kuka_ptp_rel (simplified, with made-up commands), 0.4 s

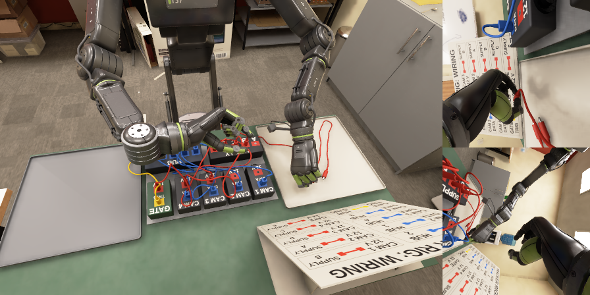R joints 60 12 -47 50 127 -75 -152, 588 53 242, 44 84 -31, -83 51 22, 13, tips 15 27 124, 15 67 125, 6 43 74, -10 41 66, -22 39 59. L joints 46 39 -65 80 10 -42 5, 639 282 44, 46 53 -71, -76 65 0, 3, tips 18 -33 108, 19 -55 109, 7 -45 62, -10 -43 56, -22 -42 51. Torso joints 430. Base. Camera 849 -76 625, -54 15 -82, 20 98 5

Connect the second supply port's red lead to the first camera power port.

R: PTP_REL {A1 0.02, A2 0.03, A3 0.00, A4 0.07, A5 0.01, A6 0.02, A7 0.06}
R: GRIP(13.0)
L: PTP_REL {A1 3.92, A2 1.69, A3 2.27, A4 2.02, A5 14.55, A6 -8.50, A7 2.38}
L: GRIP(0.4)
